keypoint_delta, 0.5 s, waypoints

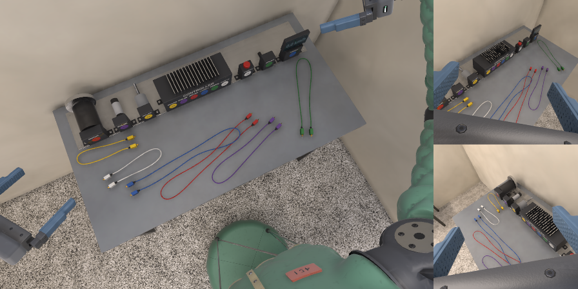R 237 488 452, -88 47 2, 5 6 100, 110. L -328 529 58, 41 44 80, 88 5 -48, 110. Base. Camera 1141, 1 96 27, 100 -1 0

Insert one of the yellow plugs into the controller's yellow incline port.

R502500500500500500500500500 L502498500500500500500500500 B510523482
